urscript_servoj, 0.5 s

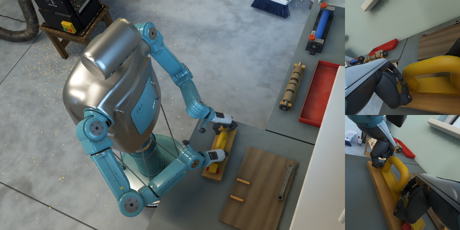R joints 51 38 -68 107 41 -53 36, 471 -68 32, -7 16 -98, 83 55 4, 8, tips 18 30 107, 18 63 107, 7 43 67. L joints 28 9 -48 109 -16 -100 80, 471 74 32, 12 -13 -98, -83 -55 -3, 9, tips 18 -29 106, 18 -63 108, 6 -43 67. Torso joints 287. Base. Camera 740 -649 1473, -32 43 -84, 92 36 -16
servoj([0.8964, 0.6597, -1.1830, 1.8757, 0.7090, -0.9274, 0.6209]) # right
rq_move(235) # right
set_thumb([0.018, 0.030, 0.107]) # right
set_index([0.018, 0.063, 0.107]) # right
set_middle([0.007, 0.043, 0.067]) # right
servoj([0.4861, 0.1575, -0.8423, 1.8987, -0.2877, -1.7376, 1.3973]) # left
rq_move(231) # left
set_thumb([0.018, -0.029, 0.106]) # left
set_index([0.018, -0.063, 0.108]) # left
set_middle([0.006, -0.043, 0.067]) # left
set_torso([0.287])
set_base([0.000, 0.000, 0.0000])

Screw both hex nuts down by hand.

servoj([0.9042, 0.6604, -1.1864, 1.8611, 0.7381, -0.9108, 0.5879]) # right
rq_move(252) # right
set_thumb([0.018, 0.036, 0.107]) # right
set_index([0.019, 0.058, 0.108]) # right
set_middle([0.007, 0.043, 0.074]) # right
servoj([0.4867, 0.1547, -0.8472, 1.8955, -0.2960, -1.7432, 1.3989]) # left
rq_move(251) # left
set_thumb([0.018, -0.035, 0.106]) # left
set_index([0.019, -0.059, 0.108]) # left
set_middle([0.006, -0.043, 0.074]) # left
set_base([0.000, 0.000, -0.0003])
